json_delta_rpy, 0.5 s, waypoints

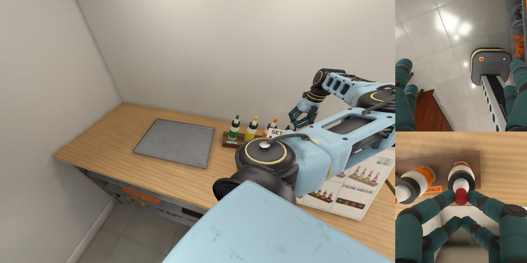R -13 -748 204, 0 0 -100, -94 -34 0, 11, tips 19 -14 131, 19 14 131, -19 7 131, -19 -6 130. L 454 341 265, 0 0 -100, 0 -100 0, 112, tips 19 66 131, 19 -66 131, -19 -66 131, -19 66 131. Base. Head -54 44. Camera 99 -68 626, 42 -58 -70, -81 -58 0

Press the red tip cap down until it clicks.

{"right": {"position": {"x": 4.0, "y": -9.8, "z": -8.0}, "grip": 0.49, "thumb": {"thumb_x": -0.2, "thumb_y": -22.6, "thumb_z": 0.0}, "index": {"index_x": 0.0, "index_y": 21.1, "index_z": 0.0}, "middle": {"middle_x": 0.0, "middle_y": 27.9, "middle_z": 0.7}, "ring": {"ring_x": 0.0, "ring_y": -28.0, "ring_z": 0.7}}, "left": {"position": {"x": -0.2, "y": 0.0, "z": 0.1}}, "base": {"forward": 0.1, "left": 0.0, "turn_left": 0.0}, "head": {"pan": 0.2, "tilt": 0.0}}
